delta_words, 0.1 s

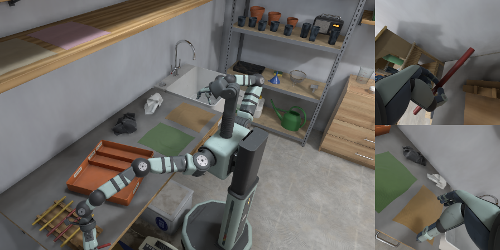R 135 934 1436, -1 100 0, -77 -1 63, 81, tips 13 -10 103, 18 89 104, 3 90 105, -11 90 102. L -384 1155 549, 1 100 -1, -33 1 94, 3, tips 15 -28 90, 15 -49 91, 5 -38 54, -8 -35 49. Base. Camera 2039, 2 62 78, 100 -3 0

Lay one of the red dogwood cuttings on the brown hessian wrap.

R right 0 tipaway 0 L left 2 up 19 away 1 tipaway 0 close 2t500497499i501502499m500500500r500500500 B500500500
